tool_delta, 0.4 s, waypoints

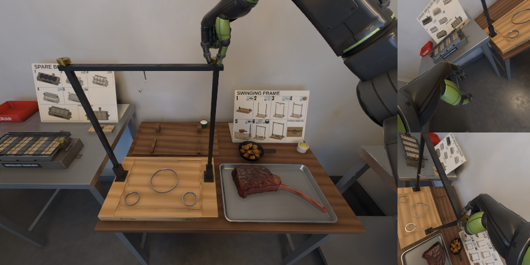R 41 137 447, 1 100 1, -64 0 77, 4, tips 15 35 124, 17 63 125, 7 44 70, -10 41 62, -22 41 56. L -577 412 74, 2 100 -1, 9 -2 -100, 42, tips 15 -18 124, 24 -75 125, 7 -76 125, -10 -40 66, -22 -39 60. Base. Head 0 41. Camera 1436, 0 65 76, 100 0 0

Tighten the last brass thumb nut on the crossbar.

R497499500500500500513t499491500i499508500m500500500r500500500l500500500 L501500499500500501501t500500500i500500500m500499500r500500500l501500499 B500500500 E497500
